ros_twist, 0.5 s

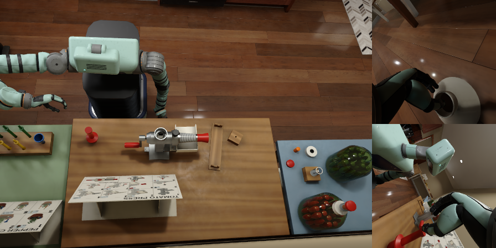R 465 -163 964, 19 59 -79, -25 80 54, 30, tips 13 18 105, 17 60 105, 4 61 105. L 182 320 98, -9 -33 -94, -25 -91 34, 26, tips 13 -20 105, 18 -58 105, 3 -58 105. Base. Camera 1039 208 2173, -38 13 -92, 5 99 12

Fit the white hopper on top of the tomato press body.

right_twist: {linear: {x: 0.000, y: 0.000, z: 0.000}, angular: {x: 0.00, y: 0.00, z: 0.00}}
right_gripper: {position: 0.030}
right_thumb: {thumb_x: 0.000, thumb_y: 0.000, thumb_z: 0.000}
right_index: {index_x: 0.000, index_y: 0.000, index_z: 0.000}
right_middle: {middle_x: 0.000, middle_y: 0.000, middle_z: 0.000}
left_twist: {linear: {x: -0.001, y: 0.000, z: -0.022}, angular: {x: 0.00, y: 0.00, z: 0.00}}
left_gripper: {position: 0.026}
left_thumb: {thumb_x: 0.000, thumb_y: 0.000, thumb_z: 0.000}
left_index: {index_x: 0.000, index_y: 0.000, index_z: 0.000}
left_middle: {middle_x: 0.000, middle_y: 0.000, middle_z: 0.000}
cmd_vel: {linear: {x: 0.000, y: 0.000}, angular: {z: 0.000}}
